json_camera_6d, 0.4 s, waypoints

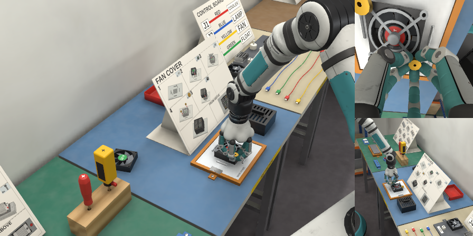R 190 122 1294, 1 80 59, 21 58 -79, 15, tips 0 -16 146, 17 -6 146, 9 13 146, -8 12 145, -13 -5 145. Base. Camera 922, -1 -80 -59
{"arm": {"position": [0.190, 0.122, 1.294], "rotation": [0.977, -0.133, 0.164, 0.211, 0.579, -0.788], "gripper": 0.015, "thumb": [0.000, -0.016, 0.146], "index": [0.017, -0.006, 0.146], "middle": [0.009, 0.013, 0.146], "ring": [-0.008, 0.012, 0.145], "little": [-0.013, -0.005, 0.145]}, "base": [0.000, 0.000, 0.000]}

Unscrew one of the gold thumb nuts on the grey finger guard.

{"arm": {"position": [0.190, 0.121, 1.294], "rotation": [0.989, 0.078, -0.125, -0.147, 0.587, -0.796], "gripper": 0.019, "thumb": [0.000, -0.019, 0.145], "index": [0.019, -0.007, 0.146], "middle": [0.011, 0.014, 0.145], "ring": [-0.009, 0.014, 0.145], "little": [-0.015, -0.005, 0.144]}, "base": [0.000, 0.000, 0.000]}
